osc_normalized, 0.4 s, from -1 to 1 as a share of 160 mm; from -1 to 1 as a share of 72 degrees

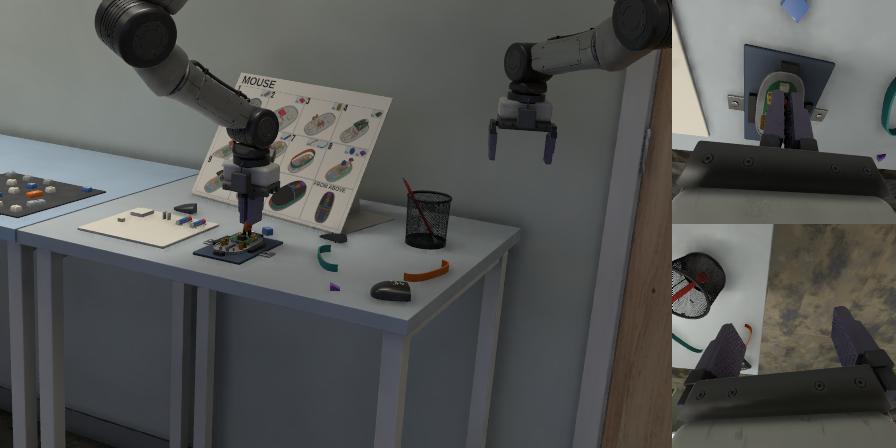R 54 -265 197, 0 0 -100, -43 -90 0, 94. L 198 216 56, 4 -3 -100, -73 -69 0, 6. Base. Camera -1479 734 542, 89 -37 -27, -36 -93 6

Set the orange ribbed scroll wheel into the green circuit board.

[0.000, 0.000, 0.000, 0.000, 0.000, 0.000, -1.00, 0.000, 0.002, -0.057, 0.000, 0.000, 0.000, 1.00, 0.000, 0.000, 0.000]
